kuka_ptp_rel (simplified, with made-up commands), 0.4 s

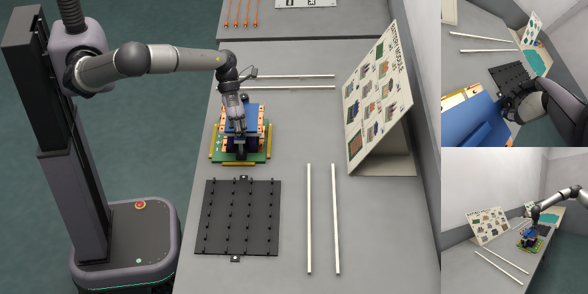R joints 135 38 30 100 -89 -83 130, 503 -290 124, 0 0 -100, 8 -100 0, 21, tips 12 20 104, 21 53 105, 5 55 105, -8 36 47. Torso joints 758. Base. Camera 451 -1626 1263, -1 74 -67, 99 -8 -9

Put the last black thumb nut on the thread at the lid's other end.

PTP_REL {A1 6.16, A2 6.61, A3 -3.70, A4 9.01, A5 -11.04, A6 10.22, A7 -15.39}
GRIP(28.6)
SET_thumb({thumb_x -1.4, thumb_y -19.0, thumb_z 4.2})
SET_index({index_x 1.3, index_y 9.7, index_z 2.0})
SET_middle({middle_x 0.0, middle_y 9.3, middle_z 2.1})
